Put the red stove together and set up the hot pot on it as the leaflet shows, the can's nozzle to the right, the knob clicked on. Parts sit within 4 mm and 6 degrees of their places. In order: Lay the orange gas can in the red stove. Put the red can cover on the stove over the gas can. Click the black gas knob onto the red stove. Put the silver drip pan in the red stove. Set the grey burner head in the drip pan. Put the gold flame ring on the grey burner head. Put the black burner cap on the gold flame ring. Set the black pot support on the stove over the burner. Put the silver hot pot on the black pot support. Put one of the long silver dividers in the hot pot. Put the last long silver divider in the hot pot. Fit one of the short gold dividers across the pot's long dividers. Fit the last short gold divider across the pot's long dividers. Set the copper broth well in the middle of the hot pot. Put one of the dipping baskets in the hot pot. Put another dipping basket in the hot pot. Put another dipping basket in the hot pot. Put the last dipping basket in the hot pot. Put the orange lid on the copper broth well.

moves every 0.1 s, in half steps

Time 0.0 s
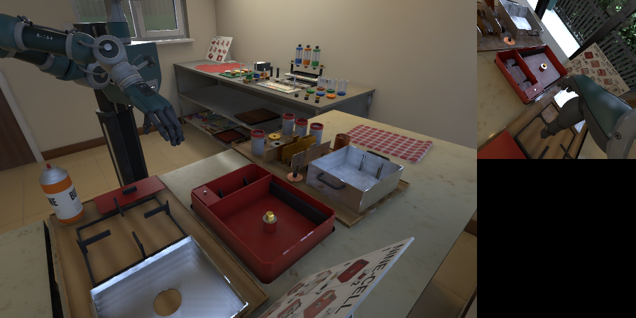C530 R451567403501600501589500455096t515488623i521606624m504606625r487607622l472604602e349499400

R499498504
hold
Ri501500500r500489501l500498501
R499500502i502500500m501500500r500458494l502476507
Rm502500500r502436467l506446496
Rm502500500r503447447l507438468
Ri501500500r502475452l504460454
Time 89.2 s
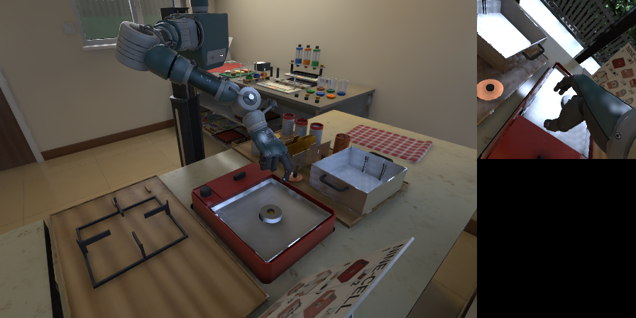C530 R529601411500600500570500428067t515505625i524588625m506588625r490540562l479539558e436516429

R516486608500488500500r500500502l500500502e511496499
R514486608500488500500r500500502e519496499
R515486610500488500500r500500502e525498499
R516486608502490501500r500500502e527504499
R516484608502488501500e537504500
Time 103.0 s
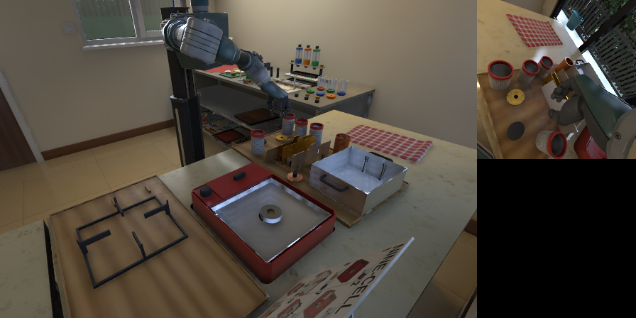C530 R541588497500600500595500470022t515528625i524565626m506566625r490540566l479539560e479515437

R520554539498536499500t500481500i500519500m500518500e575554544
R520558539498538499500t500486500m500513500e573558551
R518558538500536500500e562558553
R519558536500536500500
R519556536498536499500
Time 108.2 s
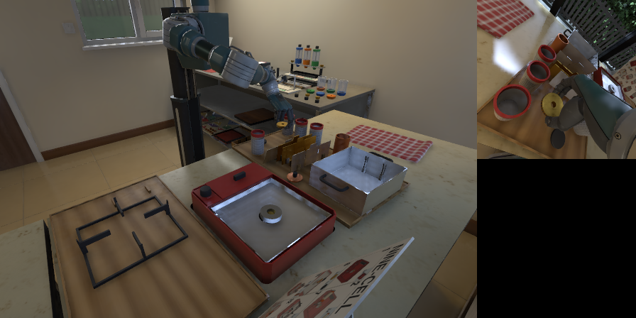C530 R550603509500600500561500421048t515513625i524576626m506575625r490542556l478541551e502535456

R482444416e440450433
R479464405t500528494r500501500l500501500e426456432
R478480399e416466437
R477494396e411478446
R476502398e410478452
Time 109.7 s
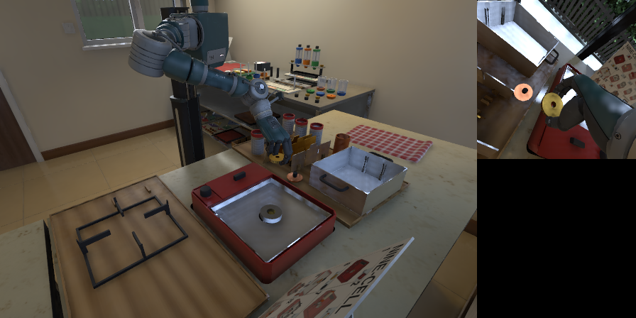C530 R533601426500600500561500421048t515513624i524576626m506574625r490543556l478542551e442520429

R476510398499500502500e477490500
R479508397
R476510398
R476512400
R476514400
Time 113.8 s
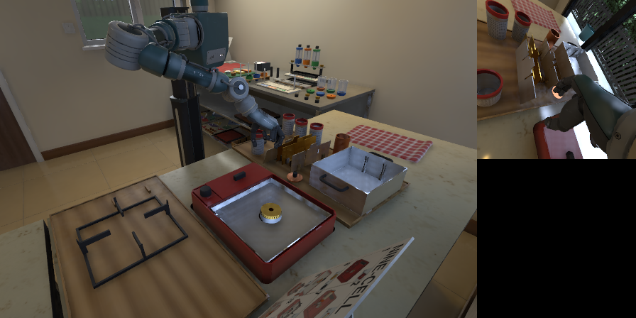C530 R526598451500600500600500497059t515510624i524584626m507584625r490540566l478539559e429515430

R502480613500460500500
R502480611500462500500
R502480611502462501500
R502480611502462501500
R502480611500462500500e565484499
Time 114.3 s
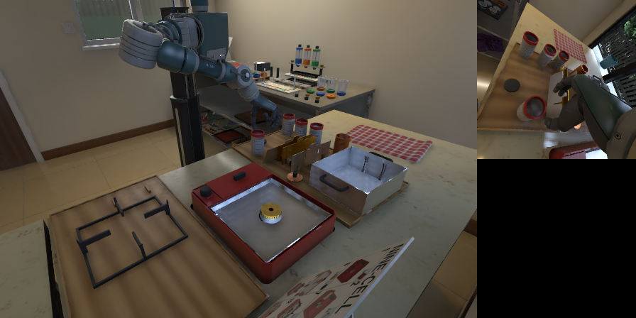C530 R526592480500600500594500533059t515510624i524584626m507584625r490540566l478539559e440514429

R502482611500462500500e578482503
R503490609500464500500
R501522594502468501500
R501558573502476501500
R499588541500486500500
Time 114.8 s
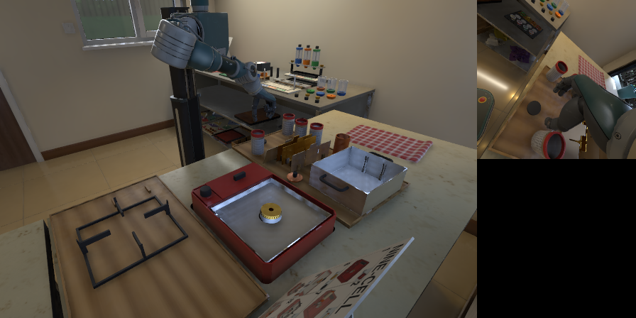C530 R527596506500600500580501560059t515510624i524584626m507584625r490540566l478539559e461517431

R498598516
R497586503
R498564501
R499532502
R499510502
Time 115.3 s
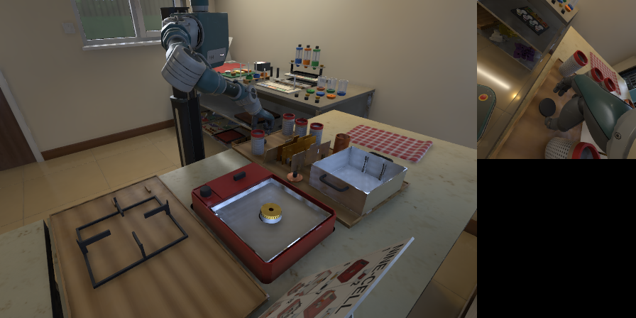C530 R527615507500600500579500561059t515510624i524584626m507584625r490540566l478539559e464531433

hold
hold
R500514500
R502530499e505512504
R500536500e507516506
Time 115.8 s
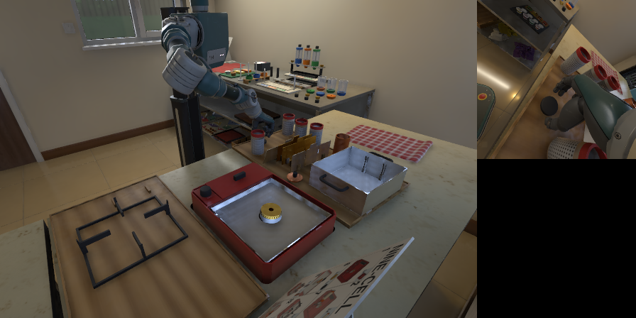C530 R527619507500600500579500561059t515510624i524584626m507584625r490540566l478539559e464533433

R499532502
R497520503
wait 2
Rt500503500i500498500m500498500
Rt500505500i500495500m500495500
Rt500505500
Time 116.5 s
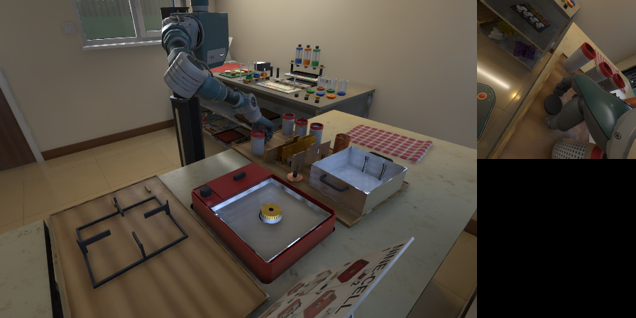C530 R527623507500600500579500561056t515512624i524582626m506582625r490540566l478539559e464536434

Rt500505500i500495500m500495500
Rt500504500i500495500m500495500
Rt500504500i500495500m500495500
Rt500504500i500495500m500495500
Rt500499500i500498500m500501500
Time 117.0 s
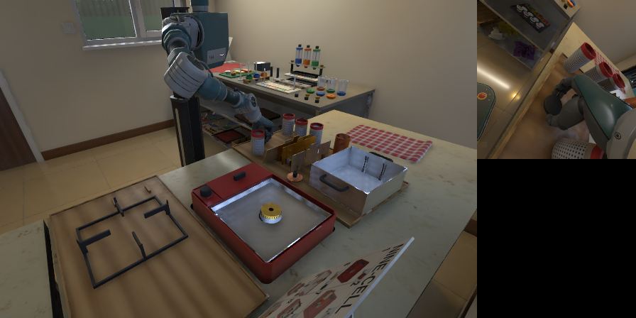C530 R527623507500600500579500561044t515516624i524575626m506575625r490540566l478539559e464536434

Rt500508499i499496499m500497499
Rt501517497i499493498m500493498r500500497l501500498
Rt502524495i499489498m499489497
Rl501500497
Rt502523495i499488498m500489497r500500497
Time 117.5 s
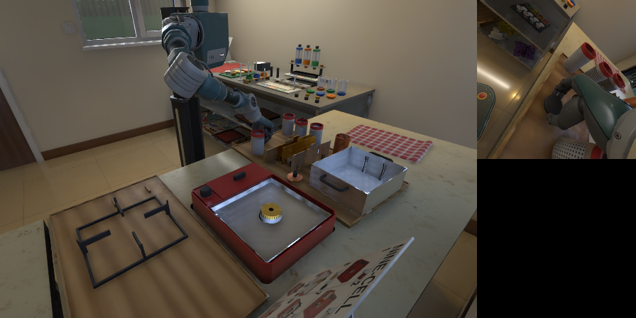C530 R527623507500600500579500561041t515519624i524575625m506574625r491540563l479540557e464536434

Rl500500498
Rm500489497r500500497l500500498
Ri498488498r500500497l500500498
hold
Rr500501497l500501498
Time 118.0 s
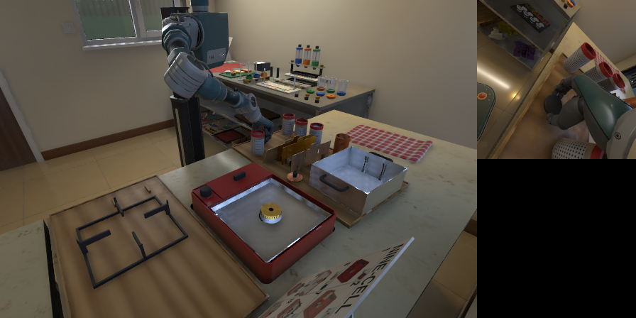C530 R527623507500600500579500561041t515519624i524574625m506574625r491540559l479540554e464536434

hold
hold
R501486504r499501499l500501498
R501470504
R499450502
R499432502r500502499
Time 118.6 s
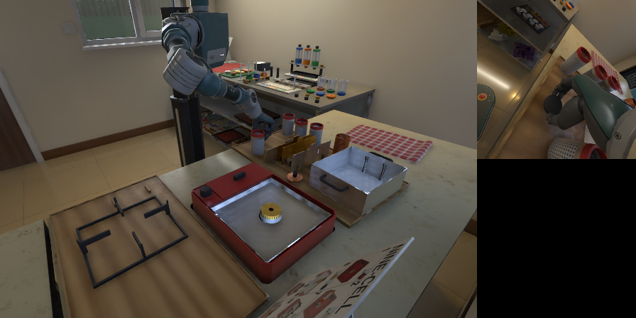C530 R527617507500600500579500561041t515519624i524574625m506574625r490541557l478541551e464532433

R501412502
R501398498e493422490
R500398479500506500500e471416486
R500410456500512500500
R497436429502518501500
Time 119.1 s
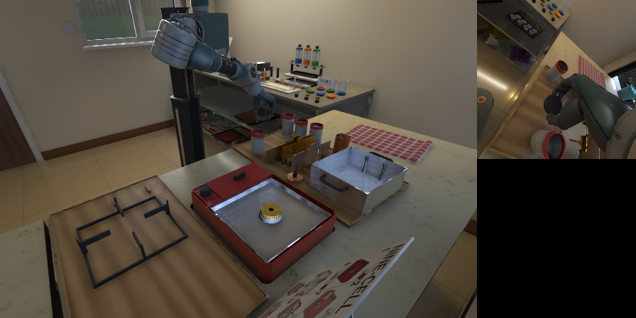C530 R527593502500600500582500558041t515519624i524574625m506574625r490543556l478541551e458513430

R497460408500522500500
R498484396499524502500
R498496396499526502500
R498508394500526500500
R496514395498526499500
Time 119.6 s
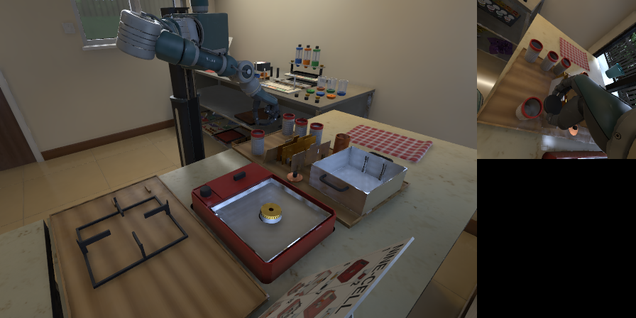C530 R527588475500600501592499538041t515519624i524574625m506574625r490543556l478541551e437509429

R496516395498526501500
R496518395498526501500
R496518395498526499500
R496518395498526499500t500523495
R496516395500524500500
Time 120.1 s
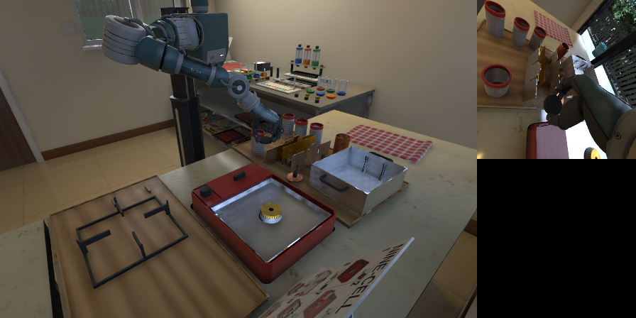C530 R526593446500600500599500515041t515519624i524574625m506574625r490543556l478541551e427512430

R496516395500524500500
R498518396498526499500
R498518396498526501500
R495518397498526501500e515504498
R496516395498526499500e519504497
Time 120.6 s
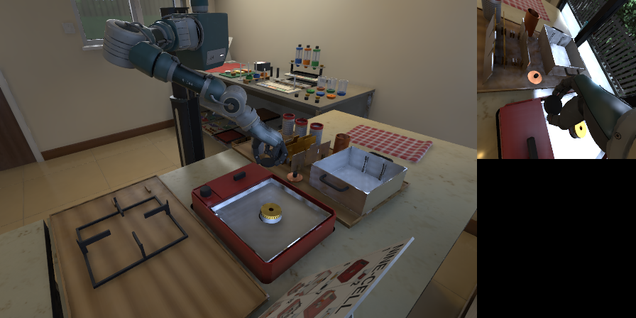C530 R525598416500600501600500492041t514519624i524574625m506574625r490543556l478541551e428514430

R496516395498526499500e528508497
R497518398498526499500
R497518398498526499500t503523495
R496520403498524499500
R497518422498518499500
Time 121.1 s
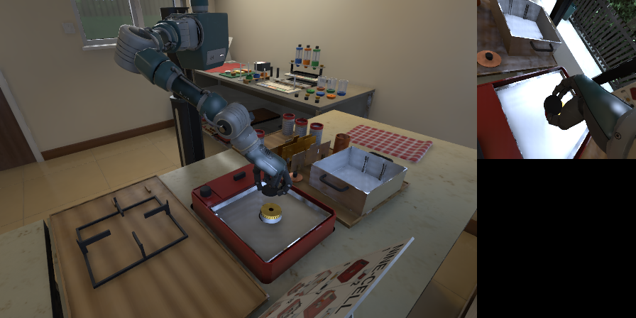C530 R524604388500600501595500468041t514519624i524574625m506574625r490543556l478541551e436518429

R498516448498514501500
R498508477
R499500496
hold
hold
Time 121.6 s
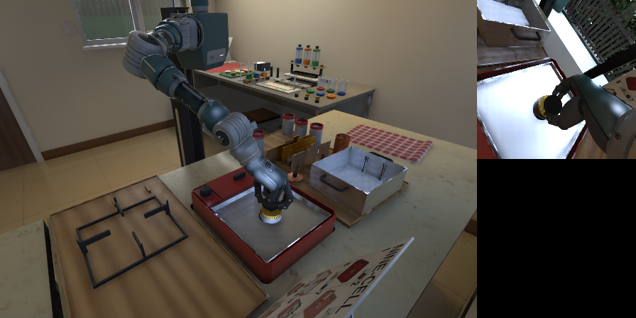C530 R524606380500600500593500463041t515519624i524574625m506574625r490543556l478541551e440521429

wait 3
R500494506
hold
hold
R499498504
hold
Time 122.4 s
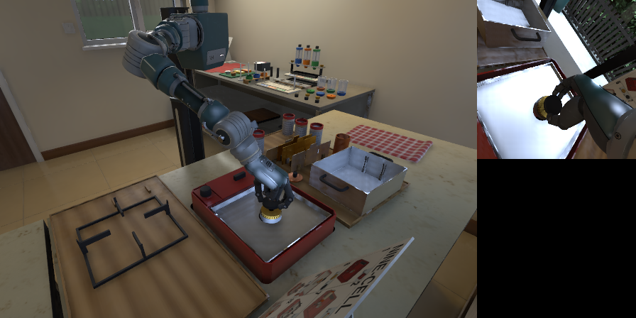C530 R524606380500600500593500463041t515519624i524574625m506574625r490543556l478541551e440521429

R499506504
R499522502
R499526502
hold
hold
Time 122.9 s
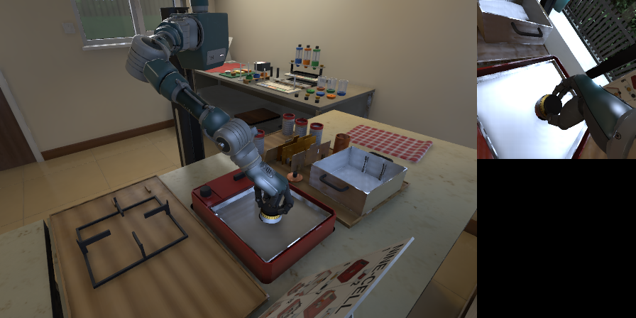C530 R524610380500600500593500463041t515518624i524574625m506574625r490543556l478541551e441523429

hold
hold
Rt501512498i499494499m500495499
Rt500501500i500499500m500499500
Rt500499500i500501500m500501500
Rt500499500i500502500m500502500
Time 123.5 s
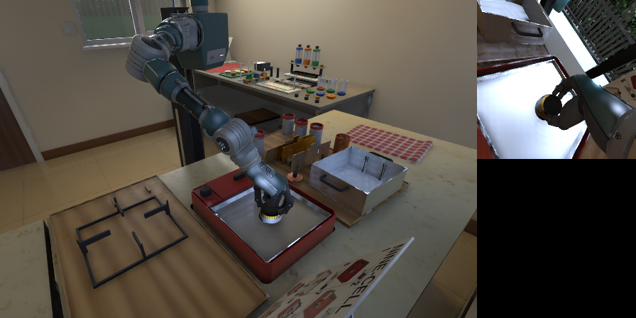C530 R524610380500600500593500463044t515516624i524575626m506575625r490543556l478541551e441523429

R499500504t500499500i500503500m500503500
Rt500498500i500503500m500503500
Rt500493500i500507500m500509501r500499504l500500502
Rt500494500m500510501l500499503
Rt500496500m500510501r500498507l501498506
R501496504m500502500l500499504
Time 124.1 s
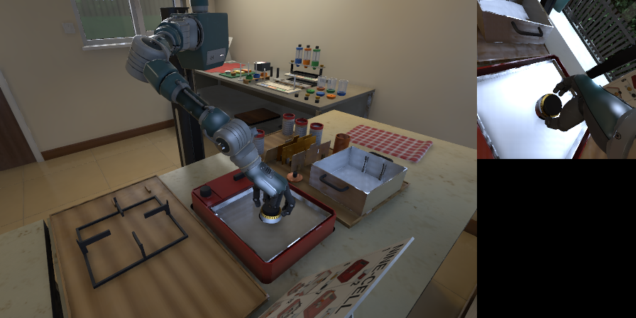C530 R524611380500600500593500463059t515510624i524583626m506585625r490542560l478540554e441524429

R501480504m500498500r500500503
R499456504r500500502l500500502e492478498
R484444504501508498500t500507500i500495500m500495500r500499503l501499503e471464500
R459452507500522494500t500512500i500489500m500491500
R437470511500532492500i500488500m500488500
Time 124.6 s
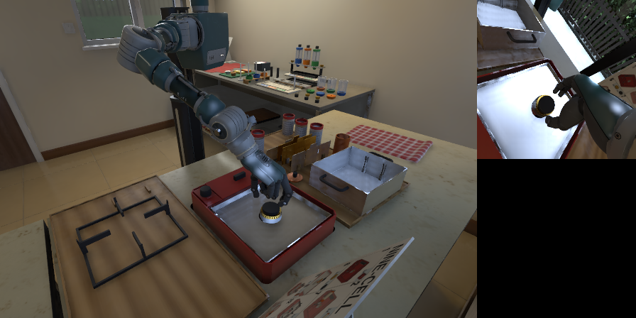C530 R521602380502600500590498456050t515515625i524579626m506580625r490540566l479539559e435517429

R430482514503536490500t500511500i500488500m500488500e420490513
R432490514503536490500t500505500i500494500m500495500
R432494512500536492500i500495500m500495500
R433494510500536492500i500499500m500499500
R433496510501538490500t501505499i500496499m500496499r500500499
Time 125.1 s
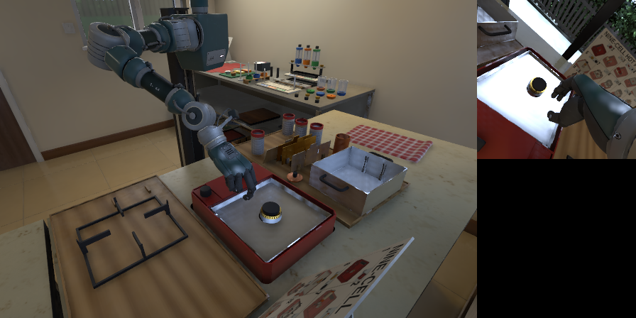C530 R504599382509600499573493432029t515524625i524568626m506569626r490540566l479539559e413516434

R430498512501538490500t500502500i500499500m500498500r500501500
R430498512501536490500t500505499i500497499m500497499
R431498510503536490500t501512497i499494498m500494498r500501498l500501498e449498527
R433498510503536490500t500500501i500501500m501500500r499500500l500500501e453496526
R433500510500536492500t500497501m500501501r500499500l500500501e455498527
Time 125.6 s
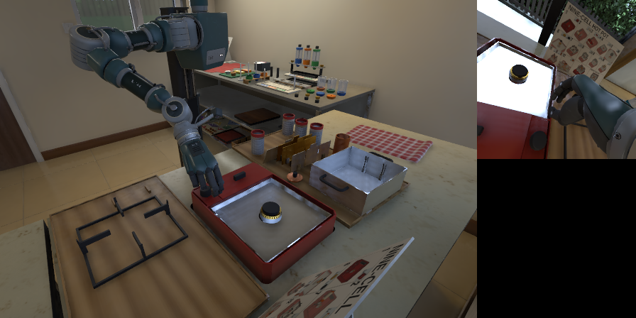C530 R486598384518598496544489411015t516533623i523562624m506564624r490541565l479539558e398517442

R430500512500536492500e457500529
R431498510501536490500
R431498510503536490500
R432498512502538492500
R432498512500536492500
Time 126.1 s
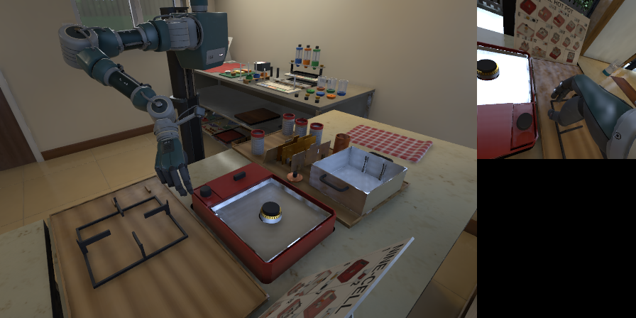C530 R465599386524597490508488401024t515527624i524566625m506566625r490540566l479539560e386517451

R433498510500536492500
R433498510500536492500
R433498510501536490500
R432500512503536490500e471512536
R433500510502536492500e468512539
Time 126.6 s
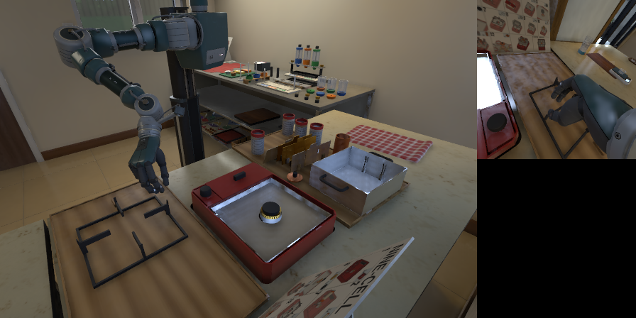C530 R447599389528594482473490404024t515527624i524566625m506566625r490540566l479539560e377518461

R433498510500536492500
R433500510500536492500
R435502511500536492500
R436504507502536492500
R436506507502536492500
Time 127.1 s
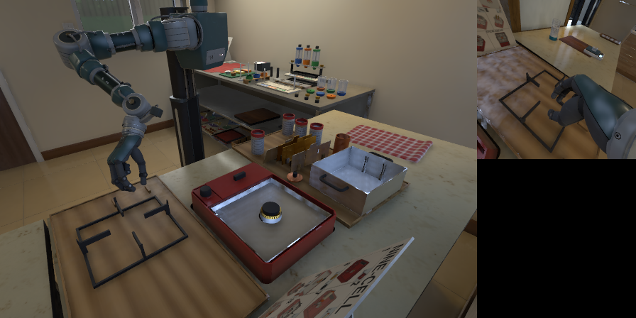C530 R431599390528592474445493417024t515527624i524566625m506566625r490540566l479539560e370521470

R439514504501536490500
R442524500501536490500
R455532496502530494500
R478540490501520498500
R496534491501510498500e514518481
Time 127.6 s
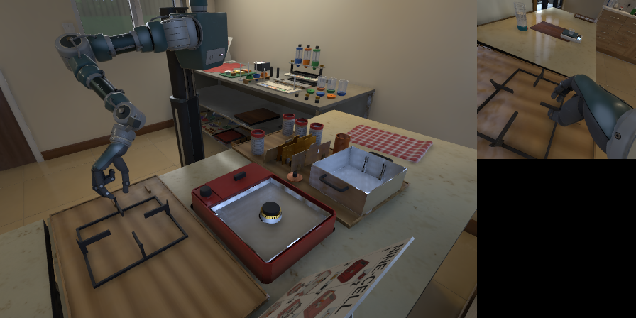C530 R416606389526591467422500438024t515527624i524566625m506566625r490540566l479539560e370524472

R501516496
hold
R501498502
hold
R502500501
hold
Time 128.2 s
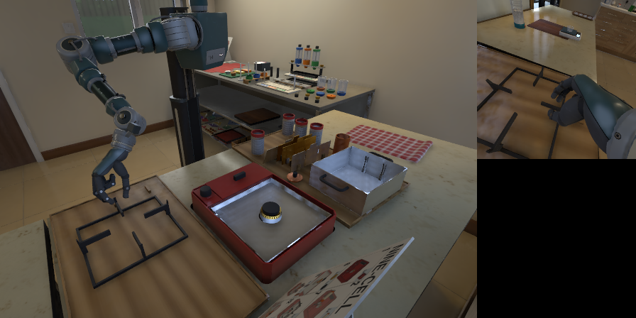C530 R416608389526591467421500439024t515527624i524566625m506566625r490540566l479539560e370526471

R502502499
hold
hold
hold
R500516492
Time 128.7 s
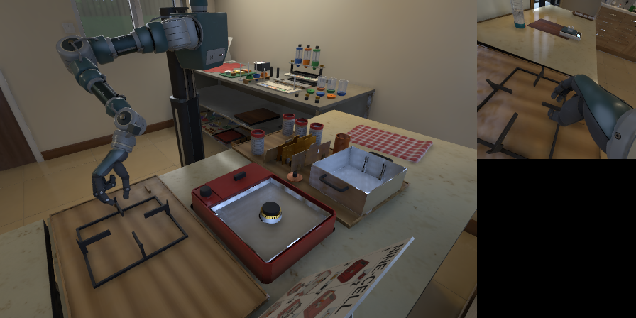C530 R416609388526591467421500439024t515527624i524566625m506566625r490540566l479539560e371526470

R499532481
R503538480
R510534486
R508520494
hold
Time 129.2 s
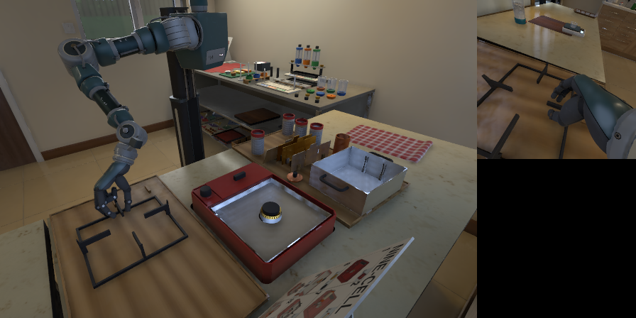C530 R417617384526591467421500439024t515527624i524566625m506566625r490540566l479539560e375527464

hold
Rt500504500i500498500m500497500
Rt500506500i500495500m500495500
Rm500495500
Rt500505500i500495500m500495500
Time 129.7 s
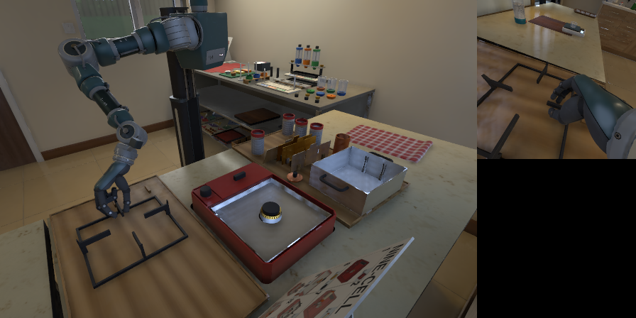C530 R417617384526591467421500439015t515532625i524563625m506562625r490540566l479539560e375527464

Rt500505500i500495500m500495500
Ri500495500m500495500
Rt500505500i500495500m500495500
Rt500500499i500495500m500495500
Ri500495500m500495500
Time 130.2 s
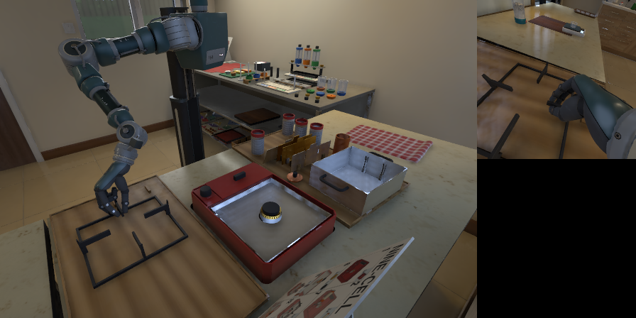C530 R417617384526591467421500439004t515536625i524556626m506555626r490540566l479539560e375527464

Rt500502499i500496500m500499499
Rt501518494i498494497m500494496r500501499l500500499
Rt504533486i497488494m499487492r500500497l501500497
Rt506542477i495482490m498482489
Rt506540478r500500497
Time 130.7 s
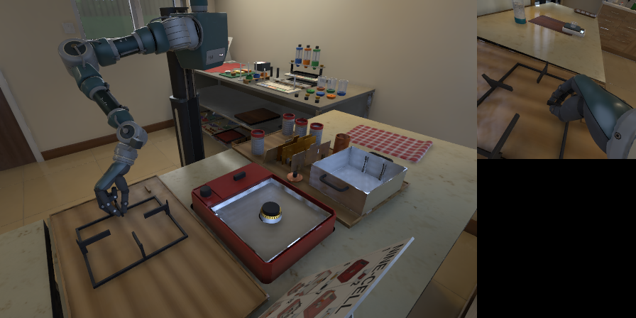C530 R417617384526591467421500439000t515539624i524553625m506554625r490540563l479539558e375527464

Rm498481488r500500497l501500497
Rm497481489
Rr500500497
Rr500500497l500500498
hold
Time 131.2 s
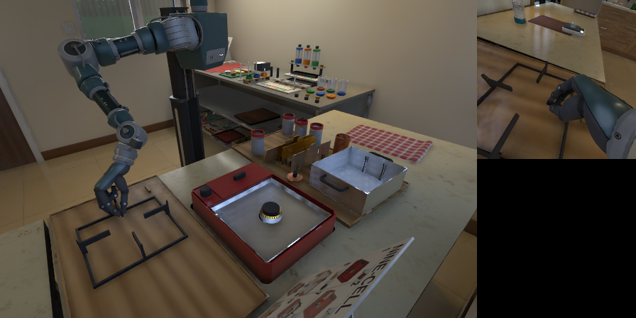C530 R417617384526591467421500439000t516539624i526553625m507553625r491540560l480539554e375527464

R502496501
R502494501r499501498l500501498
hold
hold
hold
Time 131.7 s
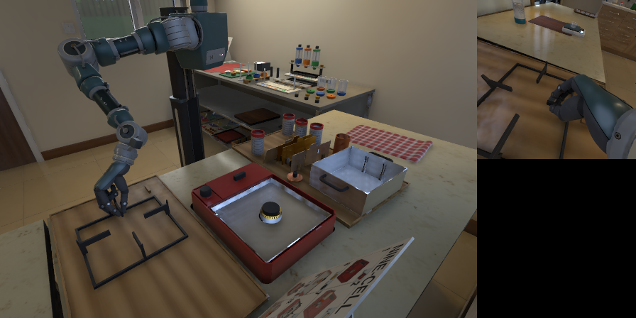C530 R417617384526591467421500439000t516539624i526553625m507553625r490540557l479540552e375527464

R503470503r500502499l500501499
R507440504
R524418505498500499500
R542408505
R565412506496500499500e504496493
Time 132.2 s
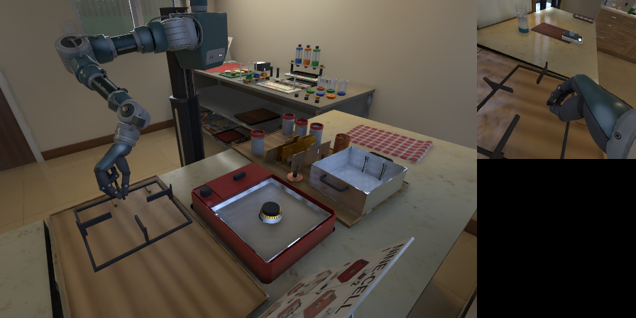C530 R423600385525591467421500439000t515538624i526553625m507553625r490542556l478541551e373524467

R583428508497500497500e517500476
R597448508e533500455
R603464510497500497500t507539477i493482490r500501500l500501500
R607476511495500496500
R607482511
